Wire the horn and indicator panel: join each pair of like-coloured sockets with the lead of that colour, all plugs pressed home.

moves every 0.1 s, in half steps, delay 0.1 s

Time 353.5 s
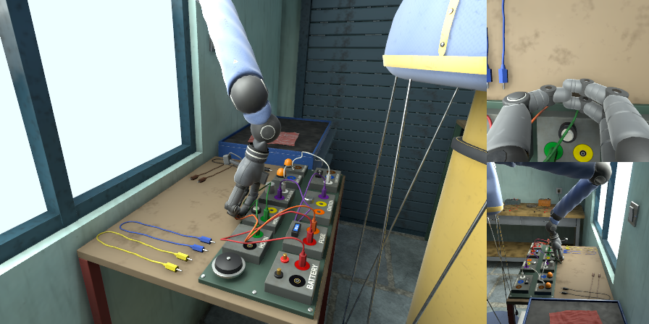C521 R496610431471596503543511590000t500495656i515501659m485503657e477455502

R501494497t500492501i500510500m500510501e511516528
R501490502t500485504i500516501m500516503e512514532
R498484501i500516502m500515503e512510532
R498480501t500491502m500509502e511506534
R498480501e512506530
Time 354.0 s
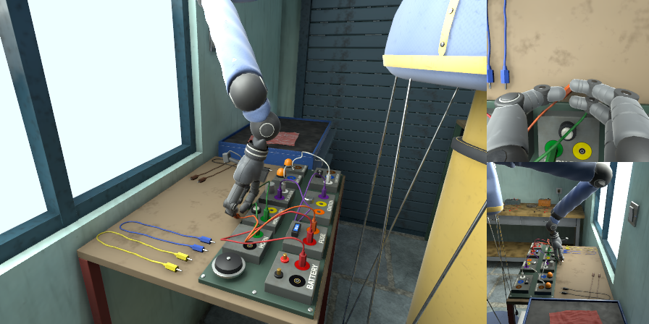C521 R495608431471596503543511590013t500481659i515517660m485517660e480458509

R500486500e512510530
R500492500e512512525
Re508508516
hold
hold
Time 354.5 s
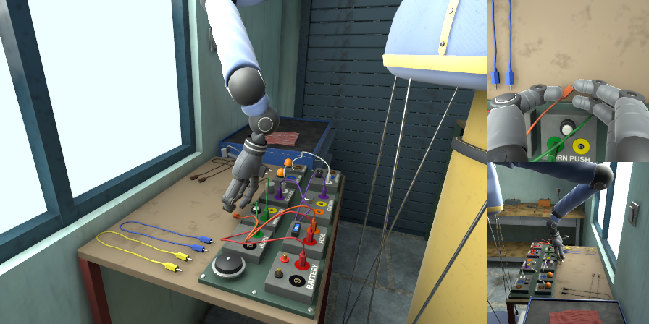C521 R495605432471596503543511590018t500479658i515519660m485519660e481460513

hold
hold
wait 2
R502502490518498496500e489524448
R499504483537496494500e480550390
R498504477545496492500e484564371
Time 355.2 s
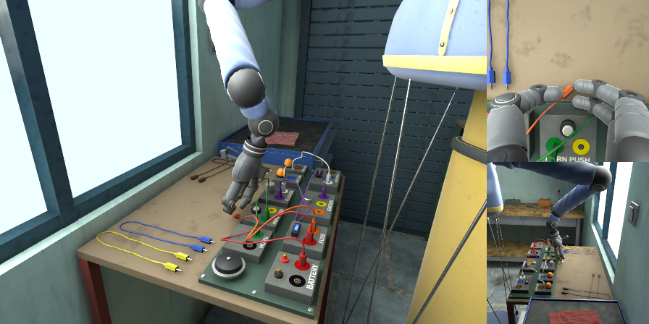C521 R495606431473595514542498591018t500479658i515519660m485519660e479465502

R499508483533498496500
R501516493515500500500e495518443
R504520500e495502471
R503518501e495494480
R501510497e494490483
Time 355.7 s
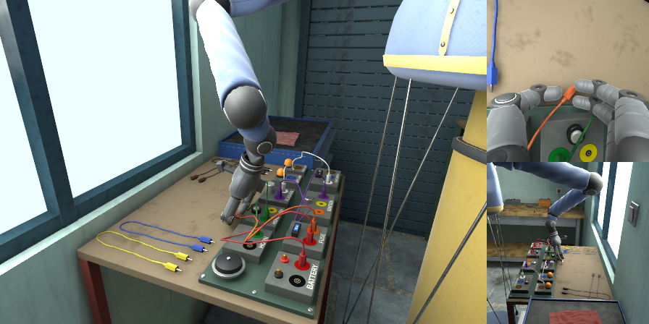C521 R495611430475593528541484590018t500479658i515519660m485519660e478470486

R502506495e494486483
R500502496e497490488
R496500495
R490500493
R488500492
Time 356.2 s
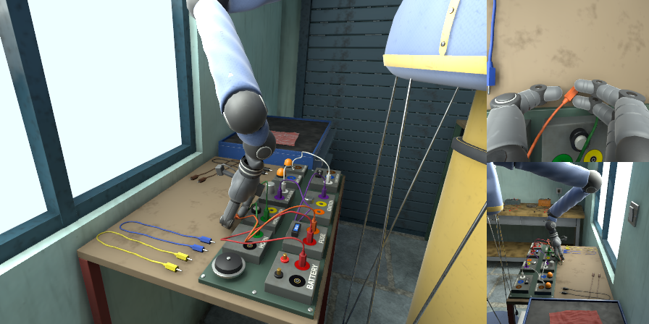C521 R493612428475593528541484590018t500479658i515519660m485519660e477468483

R485498491505504506500
R482496491512512516500e494502421
R481496487517518523500e493494380
R481494487520520524500e498490367
R484494490514514516500e501486398
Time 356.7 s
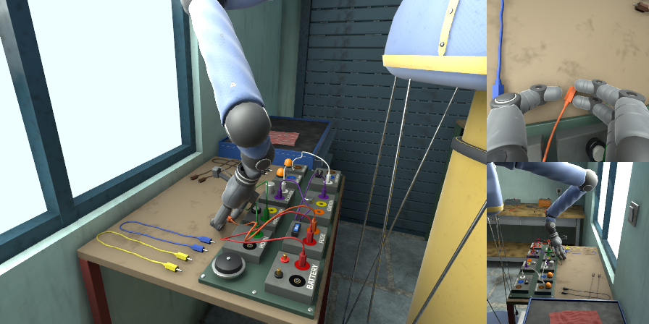C521 R488612426467585541553481582018t500479658i515519660m485519660e476467460

R486496493e501482445
R490494498e499480470
R500488500501500502500e498478477
R504482500509504505500e502480448
R505478497518508509500e513486404
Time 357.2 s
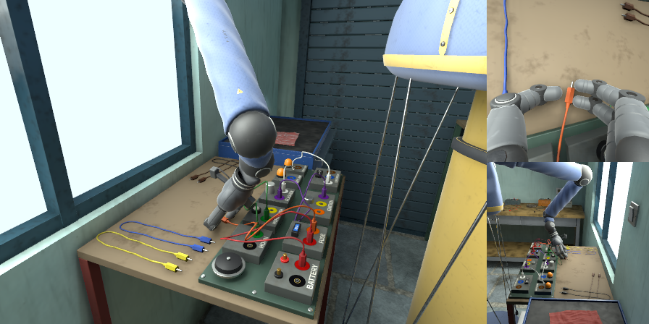C521 R486610426465582546557480580018t500479658i515519660m485519660e476461447

R505480491519508513500e520490387
R503484483517506514500e526492389
R501490488513504509500e521496422
R502494495
R502498499
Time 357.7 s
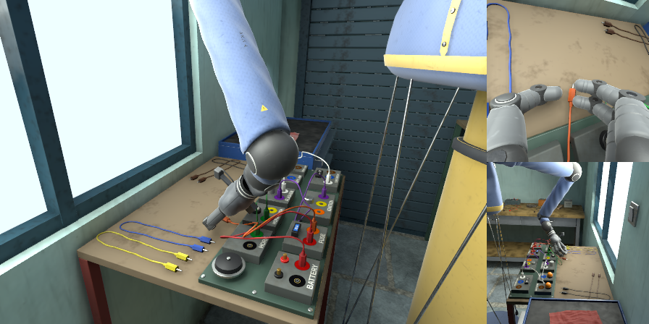C521 R486607424460572557562476574018t500479658i515519660m485519660e480458425

hold
hold
hold
R512500503493474499500e495500518
R521502508488450499500e488506545
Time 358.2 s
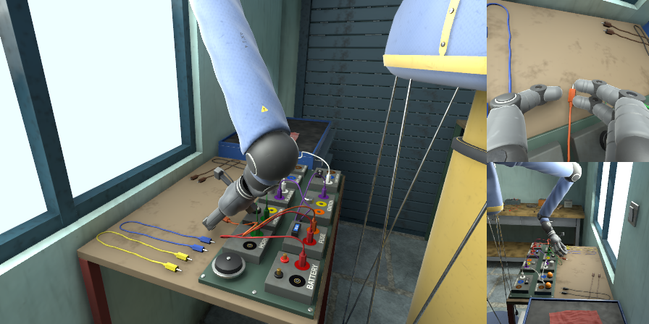C521 R487608424456573552556477579018t500479658i515519660m485519660e480458426

R517504508491462500500e491514542
R507508506e496514524
R501512502500498500500e500518515
R500514500
R503512501
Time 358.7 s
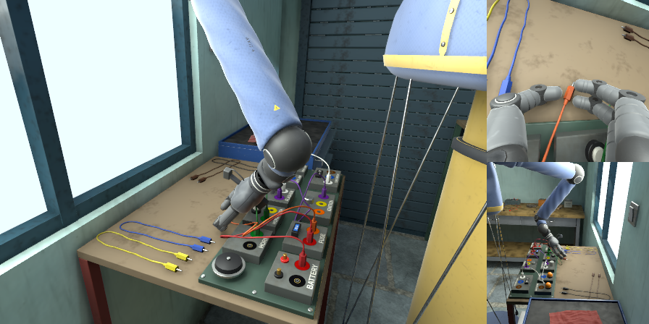C521 R488611426449575542542480588018t500479658i515519660m485519660e479462432

R503508503
R503504501
hold
hold
Rt500507500i500495500m500496501
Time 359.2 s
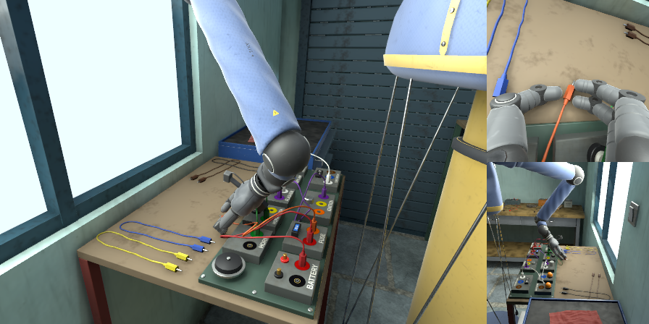C521 R488612426449575542542480588018t500479658i515519660m485519659e479463432

hold
Ri500495500m500496501
Rt500504500i500495500m500495500
Ri500495500m500495500
R501502497t500503500i500495500m500495500
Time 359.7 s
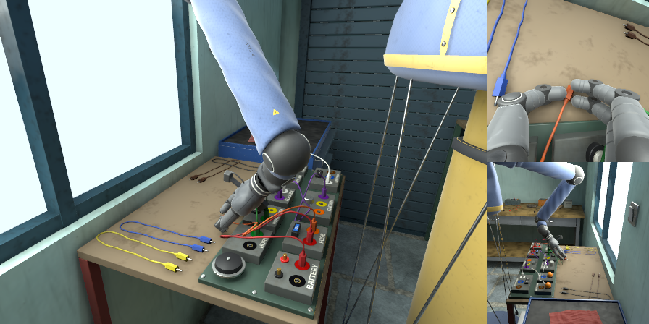C521 R488612426449575542542479588005t500487659i515512660m485517660e479463432

Rt500498500i500495500m500499500
Rt500502498i500498499m500496499
Rt500511493i500492495m500489495
Rt500519487i500487491m500483491
Rt500519486i500486491m500480490
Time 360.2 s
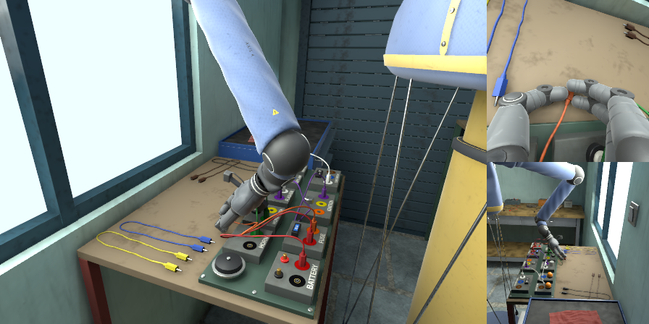C521 R488612426449575542542479588000t500489658i515505657m485518660e479463432

Rt500519486i500490494m500478489
hold
hold
Rt500519487m500477488
hold
hold
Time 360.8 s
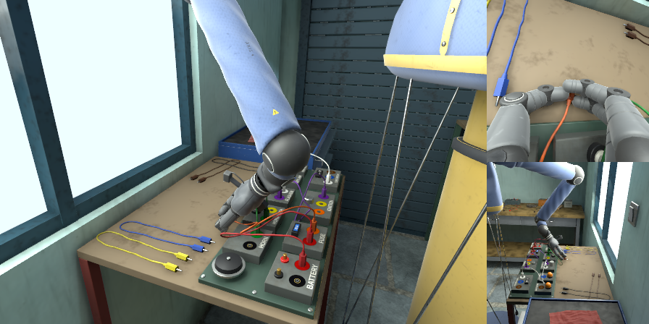C521 R488612426449575542542479588000t500491658i515501656m485519660e479463432

R502486499
R506466499498500501500
R520436500491504495500t500518488
R531418501483508488500t500515490i500494496m500479489
R535430504477514480500t500511493i500496498m500481491e469404594
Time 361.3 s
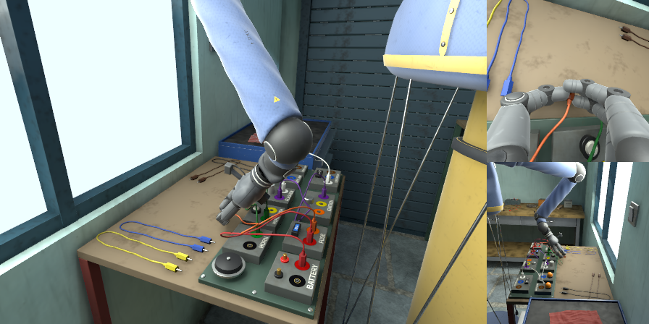C521 R490605426451577540543482588000t500491658i515501656m485519661e477457435

R537450505473518475500e472414621
R536460501469518475500t500514490i500494496m500479489
R536466501469520475500t500517488i500492495m500478488
R536472501468522473500t500518486i500491493m500476486
R538476500468524473500t500519486i500490493
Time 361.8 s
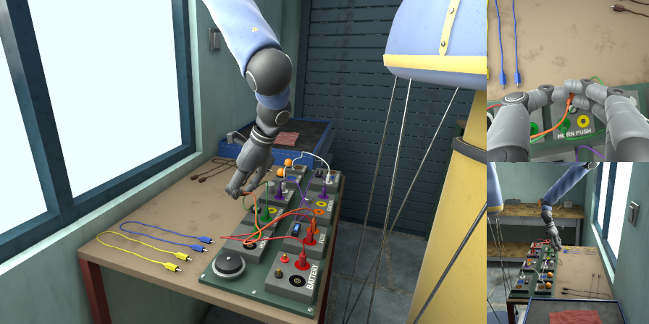C521 R501591427476595522555495583000t500491659i515501657m485518662e471435476

R540478501468526473500t500520485i500489492m500475485
R545480501468526473500
R547482501466528474500t500521484m500476487
R552486502465532477500e558520667
R554488503465536477500e570530661
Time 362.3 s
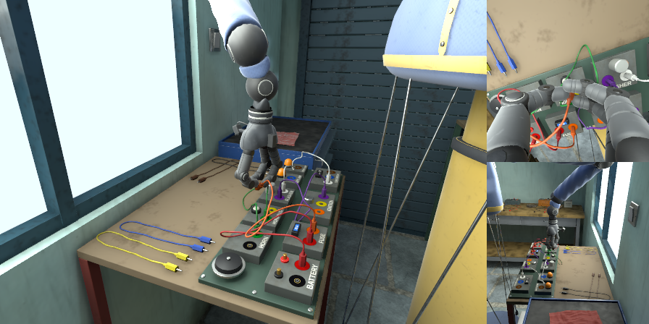C521 R512586428501600495574502567000t500491659i515501657m485519662e480437518

R561490503466538478500e580542659
R565492503465540481500e593548658
R571496500465544486500e604556653
R571498500466544494500
R571504500468544497500
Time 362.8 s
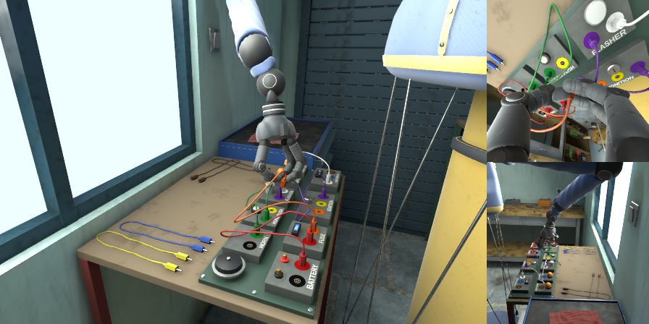C521 R529584428509592463594505533000t500491659i515501657m485519662e504450556

R564506501470538503500
R551508501477530506500
R542510500481526507500
R537512498482524508500e590550555
R539514499482524508500e588552547
